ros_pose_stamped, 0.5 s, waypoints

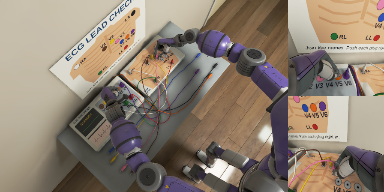R 699 -202 62, -1 61 -79, 100 -4 -5, 0, tips 13 37 124, 16 57 125, 6 45 63, -10 44 56. L 735 92 75, 11 -59 -80, -98 -17 -1, 0, tips 15 -42 124, 18 -52 125, 6 -44 72, -10 -40 64. Base. Camera 401 243 1054, 20 -21 -96, -75 -66 -1
right_pose: {position: {x: 0.6993, y: -0.2018, z: 0.0618}, orientation: {x: -0.688, y: -0.651, z: -0.215, w: 0.237}}
right_gripper: {position: 0.0000}
right_thumb: {thumb_x: 0.0134, thumb_y: 0.0372, thumb_z: 0.1243}
right_index: {index_x: 0.0164, index_y: 0.0572, index_z: 0.1254}
right_middle: {middle_x: 0.0062, middle_y: 0.0451, middle_z: 0.0633}
right_ring: {ring_x: -0.0101, ring_y: 0.0435, ring_z: 0.0556}
left_pose: {position: {x: 0.7345, y: 0.0919, z: 0.0747}, orientation: {x: 0.726, y: -0.612, z: 0.244, w: 0.199}}
left_gripper: {position: 0.0000}
left_thumb: {thumb_x: 0.0150, thumb_y: -0.0425, thumb_z: 0.1241}
left_index: {index_x: 0.0176, index_y: -0.0521, index_z: 0.1253}
left_middle: {middle_x: 0.0063, middle_y: -0.0439, middle_z: 0.0718}
left_ring: {ring_x: -0.0098, ring_y: -0.0403, ring_z: 0.0636}
base: {forward: 0.0000, left: 0.0000, turn_left: 0.000}

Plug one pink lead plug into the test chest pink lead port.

right_pose: {position: {x: 0.6995, y: -0.2018, z: 0.0619}, orientation: {x: -0.688, y: -0.651, z: -0.216, w: 0.237}}
right_thumb: {thumb_x: 0.0171, thumb_y: 0.0653, thumb_z: 0.1123}
right_index: {index_x: 0.0214, index_y: 0.0302, index_z: 0.1124}
right_middle: {middle_x: 0.0062, middle_y: 0.0451, middle_z: 0.0622}
right_ring: {ring_x: -0.0100, ring_y: 0.0436, ring_z: 0.0556}
left_pose: {position: {x: 0.7349, y: 0.0919, z: 0.0745}, orientation: {x: 0.726, y: -0.612, z: 0.244, w: 0.199}}
left_thumb: {thumb_x: 0.0150, thumb_y: -0.0453, thumb_z: 0.1231}
left_index: {index_x: 0.0174, index_y: -0.0480, index_z: 0.1238}
left_middle: {middle_x: 0.0063, middle_y: -0.0439, middle_z: 0.0677}
left_ring: {ring_x: -0.0098, ring_y: -0.0412, ring_z: 0.0604}
base: {forward: 0.0001, left: 0.0001, turn_left: 0.000}
